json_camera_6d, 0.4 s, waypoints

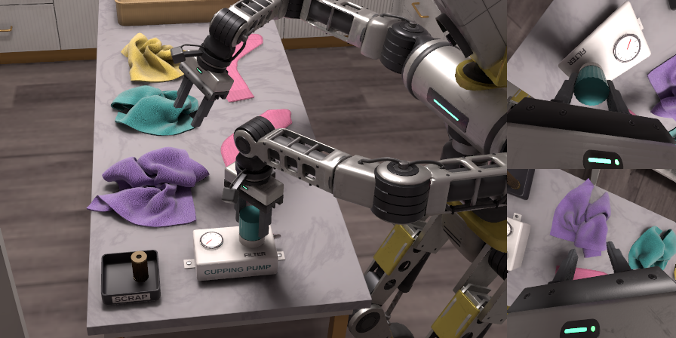R -137 -120 1553, -42 75 51, -61 -65 45, 54. L -3 106 1443, -3 78 63, -72 -45 52, 51. Base. Camera 1902, 2 -78 -63
{"right": {"position": [-0.137, -0.120, 1.553], "rotation": [-0.668, 0.123, -0.734, -0.613, -0.649, 0.450], "gripper": 0.054}, "left": {"position": [-0.003, 0.106, 1.443], "rotation": [-0.689, 0.441, -0.575, -0.724, -0.449, 0.524], "gripper": 0.051}, "base": [0.000, 0.000, 0.000]}

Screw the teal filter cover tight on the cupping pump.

{"right": {"position": [-0.137, -0.120, 1.553], "rotation": [-0.668, 0.123, -0.733, -0.613, -0.649, 0.450], "gripper": 0.054}, "left": {"position": [-0.003, 0.106, 1.443], "rotation": [-0.999, -0.042, 0.009, 0.034, -0.629, 0.776], "gripper": 0.041}, "base": [0.000, 0.000, 0.000]}
